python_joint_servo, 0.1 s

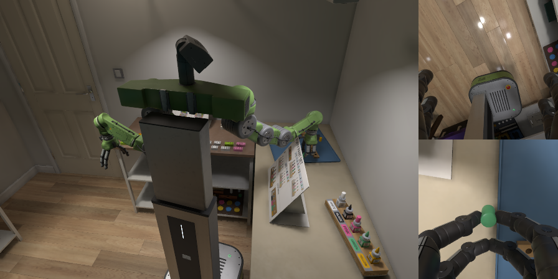R joints 32 51 -1 46 140 118 87, 582 -511 93, 0 0 -100, 93 36 0, 11, tips 18 -13 146, 18 14 146, -18 5 142, -18 -4 142. L joints 91 -36 90 63 71 -160 143, 79 543 186, 0 0 -100, 96 -30 0, 126, tips 18 74 147, 18 -74 147, -18 -74 147, -18 74 147. Torso joints 731. Base. Camera -840 -440 1061, 78 32 -54, 35 -94 -5
right.servo_j([0.560, 0.892, -0.021, 0.801, 2.447, 2.059, 1.520])
right.gripper.move(0.011)
right.move_thumb(0.018, -0.013, 0.146)
right.move_index(0.018, 0.014, 0.146)
right.move_middle(-0.018, 0.005, 0.142)
right.move_ring(-0.018, -0.004, 0.142)
left.servo_j([1.584, -0.631, 1.568, 1.107, 1.232, -2.789, 2.487])
left.gripper.move(0.126)
left.move_thumb(0.018, 0.074, 0.147)
left.move_index(0.018, -0.074, 0.147)
left.move_middle(-0.018, -0.074, 0.147)
left.move_ring(-0.018, 0.074, 0.147)
torso.move(0.731)
base.move(0.000, 0.000, 0.000)

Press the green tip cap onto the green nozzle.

right.servo_j([0.567, 0.852, 0.062, 0.869, 2.348, 2.227, 1.414])
right.gripper.move(0.001)
right.move_thumb(0.018, 0.014, 0.131)
right.move_index(0.018, -0.024, 0.123)
right.move_middle(-0.018, -0.022, 0.124)
right.move_ring(-0.018, 0.023, 0.124)
left.servo_j([1.586, -0.631, 1.568, 1.107, 1.234, -2.790, 2.486])
